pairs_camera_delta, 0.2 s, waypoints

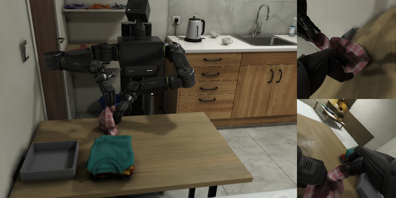R -182 22 1305, 10 97 22, 52 14 -84, 0, tips 13 42 101, 18 47 105, 3 46 104, -11 42 102, -24 45 92. L -170 117 1395, -19 97 16, 50 -5 87, 24, tips 13 -21 104, 18 -58 105, 3 -58 105, -10 -59 102, -23 -60 92. Base. Camera 1489, 2 -91 -42

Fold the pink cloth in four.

R: position x=-1 y=+2 z=+1 thumb thumb_x=+4 thumb_y=+21 thumb_z=-13 index index_x=-1 index_y=-15 index_z=-7 middle middle_x=+1 middle_y=-6 middle_z=-3 ring ring_x=+0 ring_y=+0 ring_z=+0 little little_x=+0 little_y=+0 little_z=+0 | L: position x=-1 y=+1 z=+0 rotation rx=-0.5 ry=-0.3 rz=+0.6 grip=-1 thumb thumb_x=+0 thumb_y=+0 thumb_z=+0 index index_x=+1 index_y=+1 index_z=+0 middle middle_x=+0 middle_y=+0 middle_z=+0 ring ring_x=+0 ring_y=+2 ring_z=+0 little little_x=+0 little_y=+1 little_z=+0
